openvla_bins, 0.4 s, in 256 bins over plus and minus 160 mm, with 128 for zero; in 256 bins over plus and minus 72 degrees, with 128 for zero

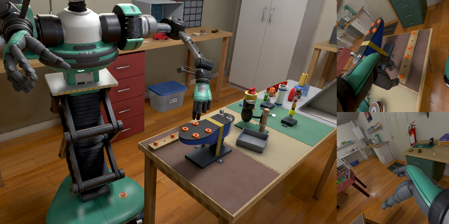R -264 -90 583, 78 63 4, -26 38 -89, 96, tips 15 -12 123, 21 106 124, 4 106 125, -13 107 122, -28 104 102. L 121 11 1141, -6 88 47, 8 -47 88, 31, tips 15 -24 124, 23 -69 125, 6 -70 125, -10 -40 66, -22 -39 60. Base. Camera 614, 5 -88 -46

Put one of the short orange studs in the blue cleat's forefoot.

128 128 128 128 128 128 255 128 128 128 128 128 128 128 128 128 128 128 128 128 128 128 127 139 134 128 118 122 82 128 128 128 128 128 128 128 128 128 128 128 128 128 128 128 128 128 128
